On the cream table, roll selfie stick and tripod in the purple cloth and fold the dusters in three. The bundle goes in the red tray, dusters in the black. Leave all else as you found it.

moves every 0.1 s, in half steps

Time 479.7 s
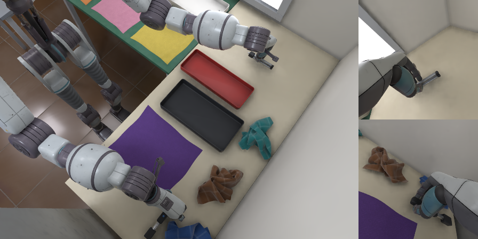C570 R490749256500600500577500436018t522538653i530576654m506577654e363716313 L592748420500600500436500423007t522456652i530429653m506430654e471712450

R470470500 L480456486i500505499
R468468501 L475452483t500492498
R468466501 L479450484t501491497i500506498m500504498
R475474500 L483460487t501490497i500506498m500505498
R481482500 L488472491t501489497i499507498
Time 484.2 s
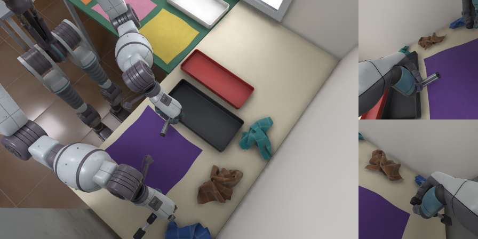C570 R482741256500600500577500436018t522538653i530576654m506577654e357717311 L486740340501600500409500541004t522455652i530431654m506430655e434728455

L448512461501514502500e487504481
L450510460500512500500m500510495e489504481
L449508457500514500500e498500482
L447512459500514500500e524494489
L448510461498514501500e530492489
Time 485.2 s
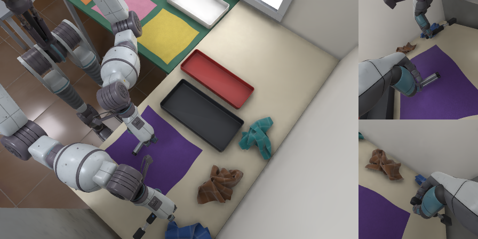C570 R481741256500600500577500436018t522538653i530576654m506577654e357717311 L460746319501600501421500562004t522455652i529430654m505431655e437728445

L479514482499506503500
L487518492
L494518496
L497518499
L500520500
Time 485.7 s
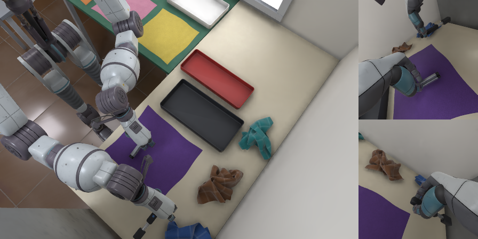C570 R481741256500600500577500436018t522538653i530576654m506577654e357717311 L457750317500600500423499564004t522455652i529430654m505431655e438727445

L501518502
L501518502
L500512500
L500508500
L500504500
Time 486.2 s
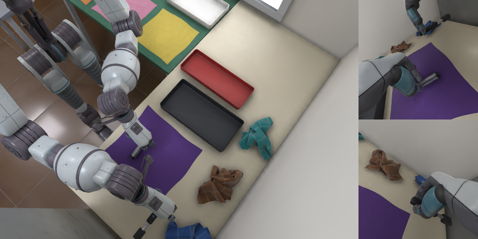C570 R481741256500600500577500436018t522538653i530576654m506577654e357717311 L457754317500600500423500564004t522455652i529431654m505431655e438727446

hold
hold
hold
Lt500488497i500507498m500505498
L500502500t501500500i500501500m500501500
Lt500501500i500499500m500499500
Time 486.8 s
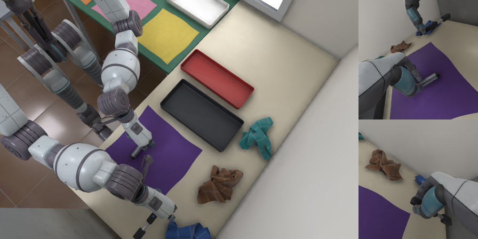C570 R481741256500600500577500436018t522538653i530576654m506577654e357717311 L457754317499600500423500564007t522457653i530430654m505430655e438727446

hold
Lt500500499i500499499m500499499
Li500499500m500498500
Lt500504500i500496500m500496500
Lt500503500
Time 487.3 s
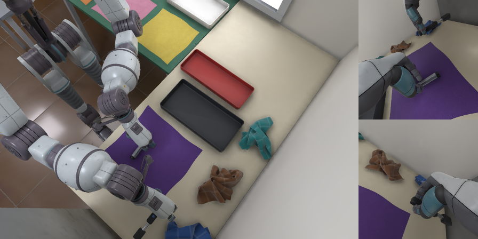C570 R481741256500600500577500436018t522538653i530576654m506577654e357717311 L457754317500600500423500564012t522459652i530427654m505427655e438727446

Lm500496500
Rt501523493i500485495m501490496 Lt500501501i500498501m500496500
Lt500503501i500495501m501494500
Lt500505501i500494501m501494500
Li500495500
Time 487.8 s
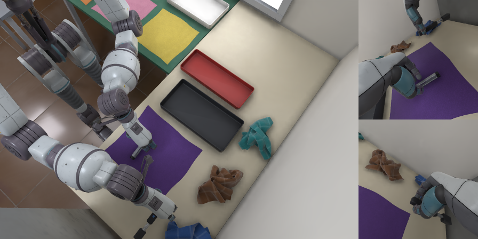C570 R481741256500600500577500436019t522537653i530576654m506577654e357717311 L457754317500600500423500564024t521464653i530420655m506419655e438727446

Lm500498500
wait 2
Lt500503500i500498500m500498500
L500502500t500505500i500495500m500496500
Lm500496500
hold
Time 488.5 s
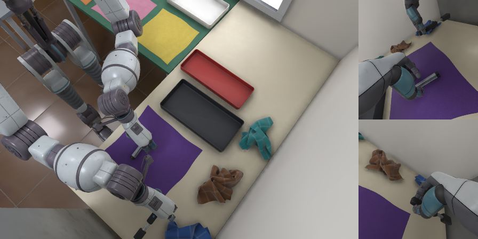C570 R481741256500600500577500436019t522537653i530576654m506577654e357717311 L457755317500600500423500564034t521469653i530414655m506415655e437727446

hold
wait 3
L500492500t500501500m500499500
L501484502
L501474502t500502500i500498500m500498500
L501468504t500501500i500499500m500499500
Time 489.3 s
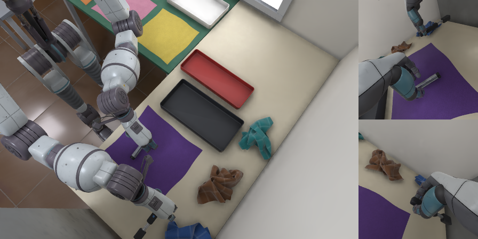C570 R481741256500600500577500436019t522537653i530576654m506577654e357717311 L457753317500600500423500564037t521471653i530414655m506413655e438727446

L503464503t500503500i500497500m500497500
L506464506t500501500i500499500m500499500
L513468519t500503500i500497500m500497500e519494510
L523472534498500501500t500501500i500499500m500499500e524492532
Rt502523492 L537480557496500501500t500502500i500498500m500498500
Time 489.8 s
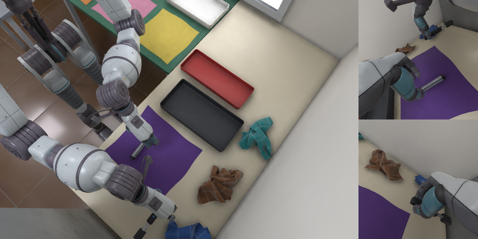C570 R481741256500600500577500436019t522537653i530576654m506577654e357717311 L460743321500600499423500564044t521474653i530410655m506410655e441726448

L548486574495500504500
L553488585495500504500t500502500
L553488585495500504500
L553490583498500505500i500499500e529474594
L552488581498500505500m500499500e531468593
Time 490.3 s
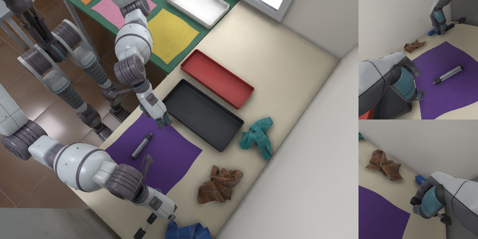C570 R481741256500600500577500436018t522538653i530576654m506577654e357717311 L472740341496600495423500564046t521475653i530409655m506409655e447722470

L555488583497500503500e527464594
L553488583495500504500t501501500e521462596
L553490583495500504500
L553488583495500504500i500499500
L555486583495500504500t500501500
